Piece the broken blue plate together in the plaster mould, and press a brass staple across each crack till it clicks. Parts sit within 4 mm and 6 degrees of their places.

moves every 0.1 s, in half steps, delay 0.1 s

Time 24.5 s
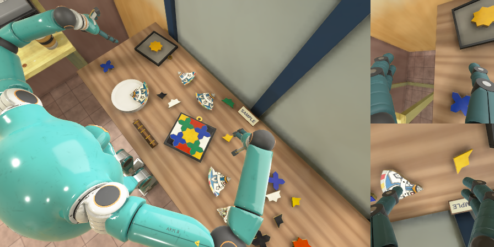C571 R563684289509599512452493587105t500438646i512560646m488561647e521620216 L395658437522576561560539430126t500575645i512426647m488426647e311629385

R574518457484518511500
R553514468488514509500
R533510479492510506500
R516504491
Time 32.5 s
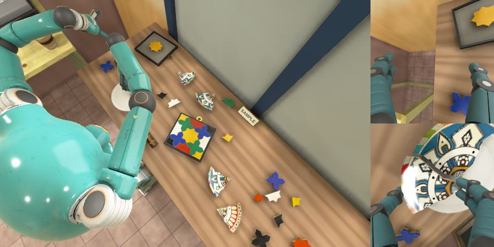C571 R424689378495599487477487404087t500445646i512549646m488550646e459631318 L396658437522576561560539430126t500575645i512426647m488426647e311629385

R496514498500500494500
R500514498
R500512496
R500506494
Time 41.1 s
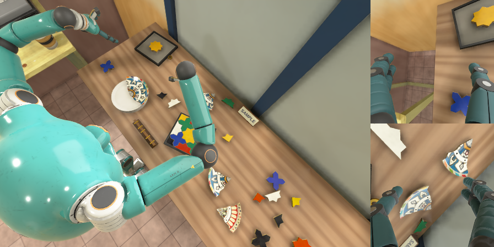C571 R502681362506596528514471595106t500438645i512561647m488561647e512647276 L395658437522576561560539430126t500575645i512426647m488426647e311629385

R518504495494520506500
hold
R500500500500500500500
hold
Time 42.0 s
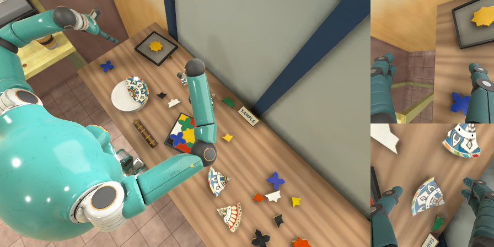C571 R510684360504598518541482589106t500438645i512561647m488561647e511646278 L395658437522576561560539430126t500575645i512426647m488426647e311629385

R530512491488534507500
R530512491488536507500
R530512491488536505500
R530510493488534505500
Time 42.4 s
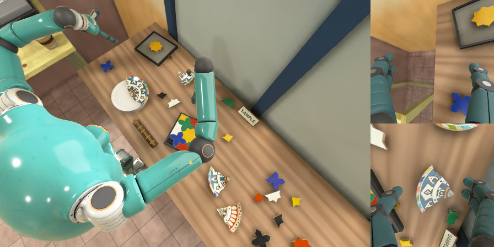C571 R515686358502600509562492578106t500438645i512561647m488561647e510645281 L395658437522576561560539430126t500575645i512426647m488426647e311629385

R528510493490530504500
R522508493492526502500
R512504497496516500500e498488506
R504502500498504500500e500490502
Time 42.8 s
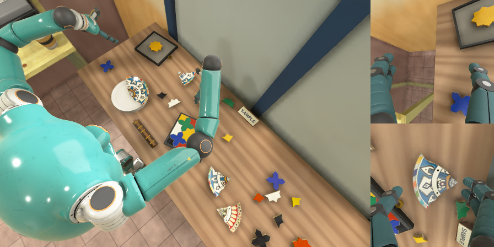C571 R521688357500600501578500562106t500438645i512561647m488561647e508644284 L396658437522576561560539430126t500575645i512426647m488426647e311629385

hold
hold
R502506500
R504518498500500502500
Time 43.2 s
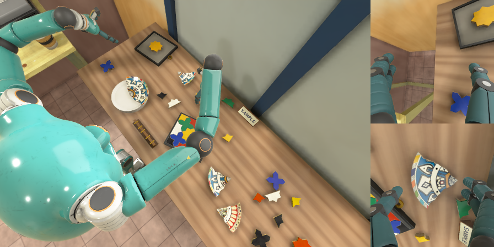C571 R522689357500600500580500560106t500438645i512561647m488561647e508642284 L395658437522576561560539430126t500575645i512426647m488426647e311629385

R506530498
R506536498498500502500
R502536500
R500530500
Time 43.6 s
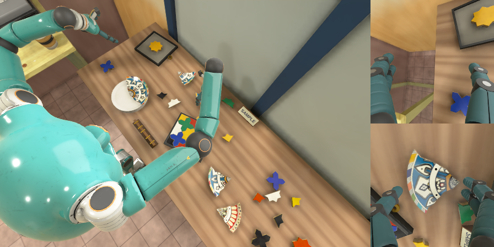C571 R523694356499600499580502560106t500438645i512561647m488561647e507645285 L396658437522576561560539430126t500575645i512426647m488426647e311629385

R500522500
R500514500
R500508500
hold
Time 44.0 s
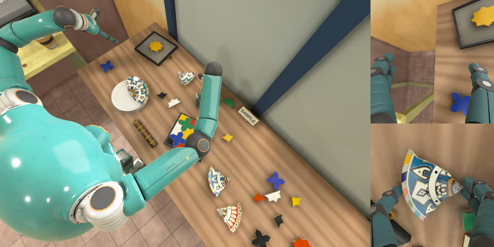C571 R523699356499600499580501560106t500438645i512561647m488560647e507647285 L395657437522576561560539430126t500575645i512426647m488426647e311629385

hold
Rt500510500i500492500m500492500
Rt500514500i500488500m500488500
Ri500488500m500487500
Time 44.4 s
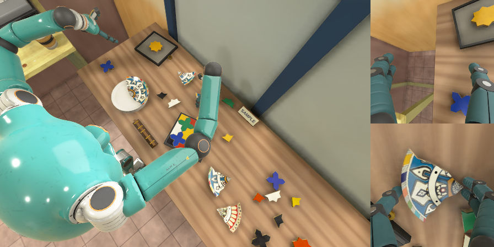C571 R523699356500600500580500560100t500442645i512559646m488559646e507647284 L395658437522576561560539430126t500575645i512426647m488426647e311629385

Ri500488500m500488500
Rt500495501i500498501m500498501
Rt500498501i500496501m500496501
Rt500501501
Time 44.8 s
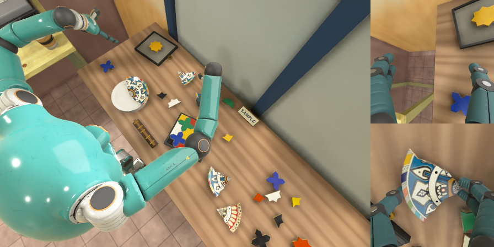C571 R523699356500600499580501560090t500446645i512553646m488553646e507647284 L395658437522576561560539430126t500575645i512426647m488426647e311629385

Rt500505500i500493500m500493500
hold
Rm500492501
Rt500505500i500493501
Rm500493501
hold
R500504500494500508500
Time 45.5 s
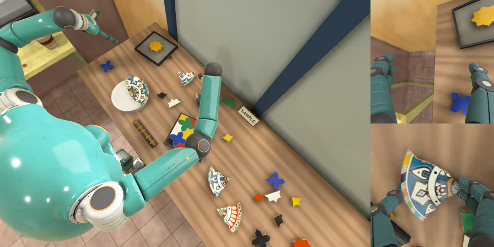C571 R523699356500600500580500561089t500446646i512552646m488552646e507647284 L395658437522576561560539430126t500575645i512426647m488426647e311629385

R502500500487500517500
R502498502485500521500
R500498500487500517500
R500496502489500516500
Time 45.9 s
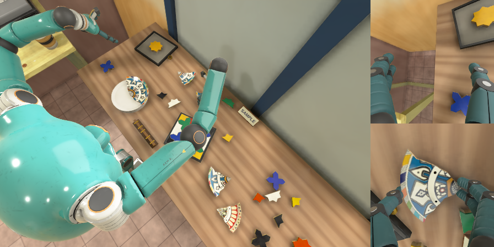C571 R524697357490599493579512560089t500445646i512551647m488552646e503642291 L395658437522576561560539430126t500575645i512426647m488426647e311629385

R500496500489500514500
R496490498492500510500
R494482498498500502500
R496472498504498496500
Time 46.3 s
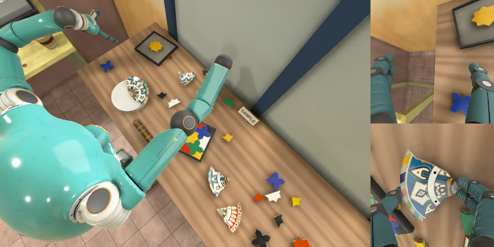C571 R523695357483598487578522559089t500445645i512550647m488551647e495634301 L395658437522576561560539430126t500575645i512426647m488426647e311629385

R498468494506500492500
R494468496506500492500
R470470501506490492500
R440470505508480490500
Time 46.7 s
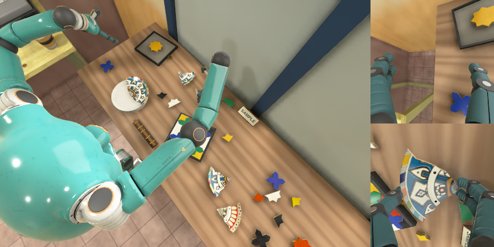C571 R521688357490599492577513562089t500445645i512550647m488551647e504639291 L396657437522576561560539430126t500575645i512426647m488426647e311629385

R418478508510472492500e515516477
R405490510508466494500e511498486
R397498510506462496500e506486496
R394500507504462498500e498494506
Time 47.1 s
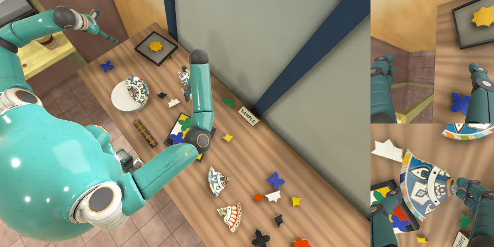C571 R504685359497600497563504578089t500445645i512550647m488551647e506640287 L396657437522576561560539430126t500575645i512426647m488426647e311629385

R394498505504464498500e489502514
R394498501506464498500e491494514
R392498495506466498500e489492514
R394498489506468498500e485502517
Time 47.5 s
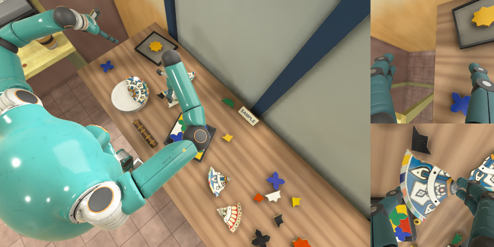C571 R477685359500600501536499593089t500445645i512550647m488551647e504639290 L395657437522576561560539430126t500575645i512426647m488426647e311629385

R395498485506470498500
R395500479506472500500
R397498478506472500500
R397498476506472500500e473502527
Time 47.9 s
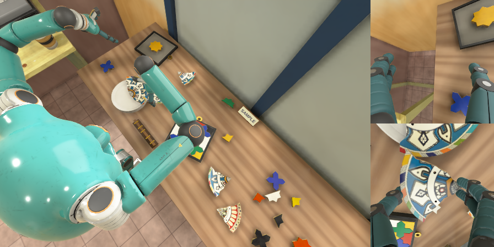C571 R456684356500600506516494598089t500445645i512550647m488551647e501641293 L395658437522576561560539430126t500575645i512426647m488426647e311629385

R395498475506472500500e473480531
R395498475506474498500e466480535
R403502478506476498500t500506501i500496500m500495500e460494534
R411510478504476498500
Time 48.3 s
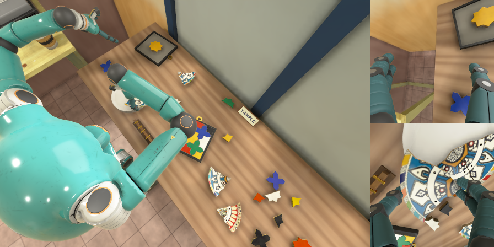C571 R433684350500599511495489599089t500445645i512550647m488551647e495638300 L395658437522576561560539430126t500575645i512426647m488426647e311629385

R439518485504484500500
R472526493502492502500
R494522498
R500510500
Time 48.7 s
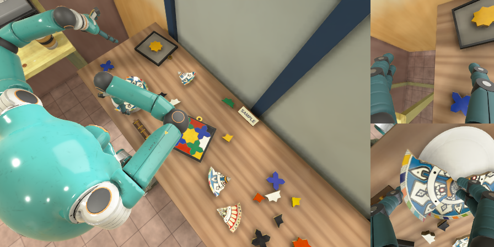C571 R422688347498599513485487598089t500445646i512550647m488551647e488641304 L395658437522576561560539430126t500575645i512426647m488426647e311629385

hold
hold
hold
R504506502498500500500
R504512504
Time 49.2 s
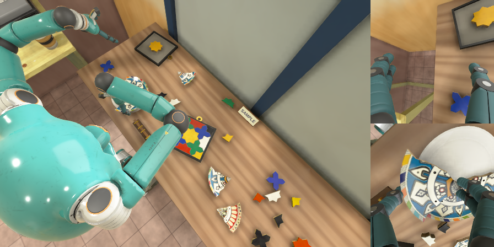C571 R422689348498599513485487598089t500445646i512550647m488551647e488642304 L395658437522576561560539430126t500575645i512426647m488426647e311629385

R502514504
R500514502
R500510504
R502506506
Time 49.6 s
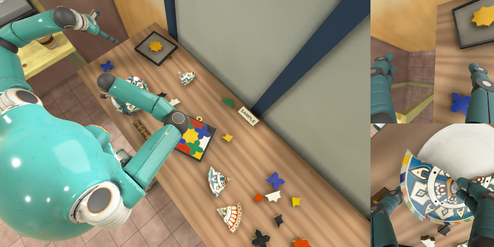C571 R423692348498599512485488598089t500445646i512550647m488551647e488643304 L395658437522576561560539430126t500575645i512426647m488426647e311629385

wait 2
R500500500
hold
Rt500497500i500500501m500505500
Rt500496499i500500501
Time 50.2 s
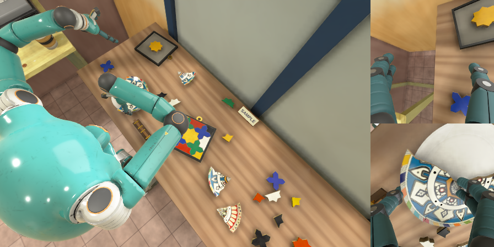C571 R423693349498599512485488598089t500444646i512550647m488551647e488644304 L395658437522576561560539430126t500575645i512426647m488426647e311629385

Rt500495499i500499500
Ri500499499m500505499
Rt500499500
Rm500502500
hold
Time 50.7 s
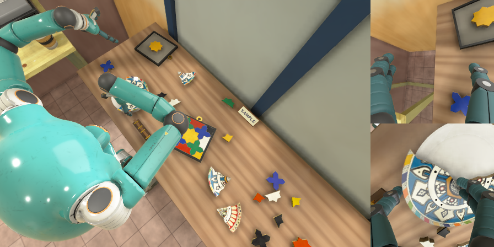C571 R423693349498599512485488598097t500440645i512550647m488558646e488643304 L395658437522576561560539430126t500575645i512426647m488426647e311629385

hold
Rm500501500
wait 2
R500492500
R500484500498500500500
R500482490492500500500
R503486476486500497500
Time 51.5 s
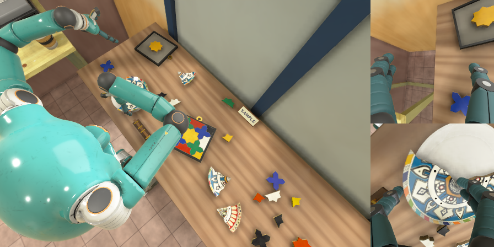C571 R423691349498599511485488598097t500440645i512550646m488559646e487643304 L396658437522576561560539430126t500575645i512426647m488426647e311629385

R506494464480500497500
R506500458478500497500e502482502
R505506468482500497500e504476502
R503508482490500498500e502484502
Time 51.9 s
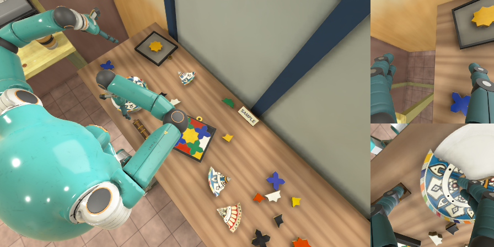C571 R424689342500600498485502599097t500440645i512550646m488559646e488640305 L396658437522576561560539430126t500575645i512426647m488426647e311629385

R500510492e500496500
R500508498
R502506496498498500500
R502506494498494500500m500500501
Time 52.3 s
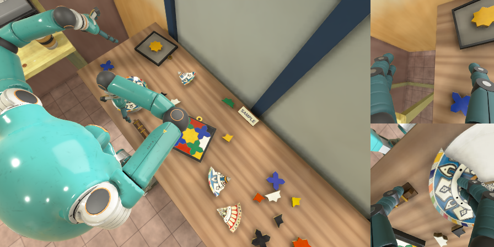C571 R424691339501600494485506599098t500440645i512551646m488559646e488638305 L395658437522576561560539430126t500575645i512426647m488426647e311629385

R502506496m500498501
Rm500499501
R502500498
R500496498
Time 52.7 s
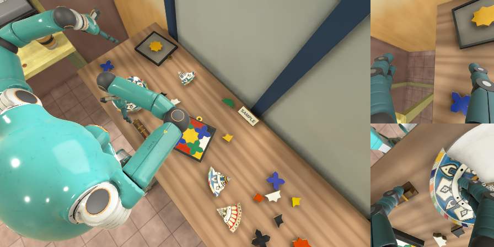C571 R424691338501600494483506598098t500440645i512551646m488560646e488638304 L395658437522576561560539430126t500575645i512426647m488426647e311629385

R500496500
Rm500499500
hold
hold
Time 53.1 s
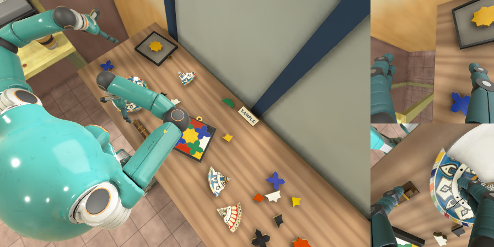C571 R425690338501600493483507598097t500440645i512551646m488558647e488638305 L395658437522576561560539430126t500575645i512426647m488426647e311629385

R500488500t500498500i500510500m500503499
R502474498
R512462493500504500500m500502500e514470497
R527458485502510500500e531450485
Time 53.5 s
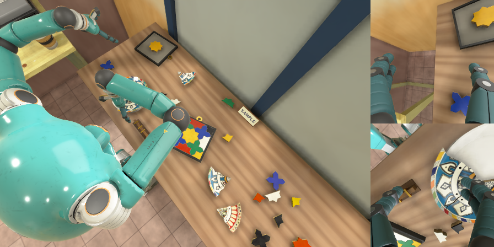C571 R425686338501600493483507598104t500438645i512559647m488560646e488636305 L395658437522576561560539430126t500575645i512426647m488426647e311629385

R553464472502520500500e554456464
R578474461502528498500
R588480456502530498500
R588478456504530500500
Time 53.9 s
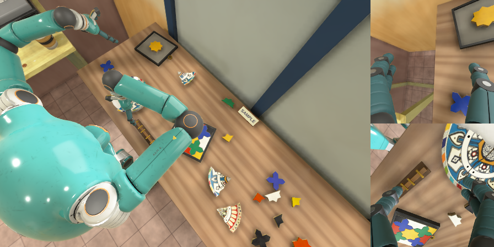C571 R439679331501600495500505600105t500438645i512560646m488561647e499628297 L396658437522576561560539430126t500575645i512426647m488426647e311629385

R588480456502532500500
R588480456502532498500
R588480456502530498500
R586480458502530500500
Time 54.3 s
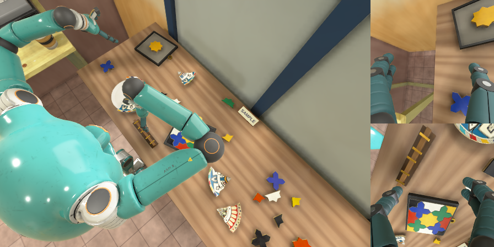C571 R458674321501600498524502597105t500438645i512560646m488561647e514626279 L396658437522576561560539430126t500575645i512426647m488426647e311629385

R580480461502528500500
R572482465502526500500
R551488474502518500500
R531494485500512500500
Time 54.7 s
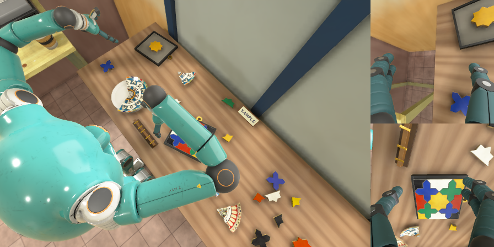C571 R476670313500600500544500590105t500438645i512560646m488561647e523622255 L396658437522576561560539430126t500575645i512426647m488426647e311629385

R514496495
hold
hold
B500500499
B501500489
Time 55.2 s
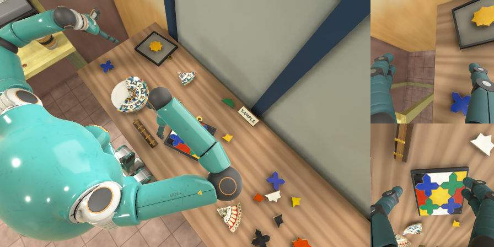C571 R478670312500600500546500589105t500438645i512560646m488561647e523621253 L395658437522576561560539430126t500575645i512426647m488426647e311629385

B502501473
B504502456
B505503445
B505503443
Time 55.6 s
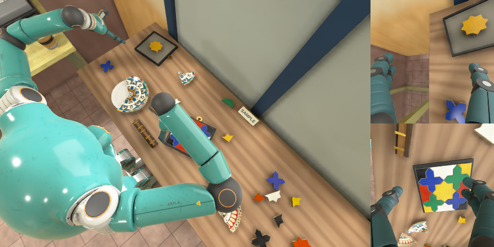C571 R482670306500600500553500585105t500438645i512560646m488561647e522621244 L409658437526576560555539426126t500575645i512426647m488426647e321629391

B504503449
B503502462
B501501480
hold
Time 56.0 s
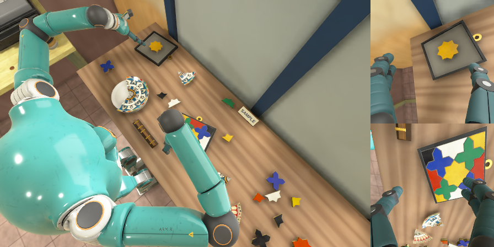C571 R487670293500600500565500576105t500438645i512560646m488561647e518621226 L436658434535576555543539418126t500575645i512426647m488426647e342629402

hold
hold
hold
R502500498
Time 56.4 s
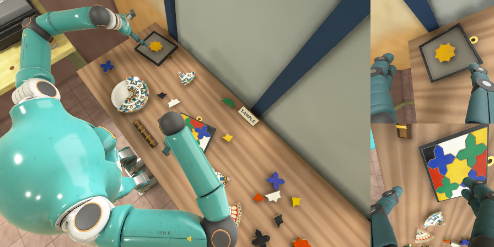C571 R487670292500600500566500575105t500438645i512560646m488561647e517621225 L437658434536576554542539418126t500575645i512426647m488426647e343629403

R510504492500504500500
R521510481500510500500
R542518464500518500500
R558524450500524500500
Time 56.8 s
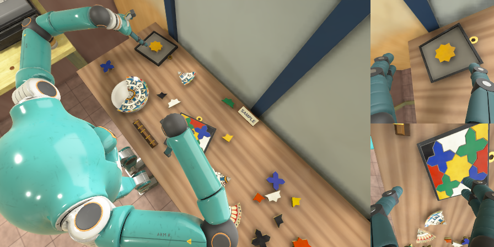C571 R491671289500600500570500571105t500438645i512560646m488561647e517622218 L437658434536576554542539418126t500575645i512426647m488426647e343629403

R571528439500528500500
R577530435500532500500
R577530435500532500500
R577532435500532498500
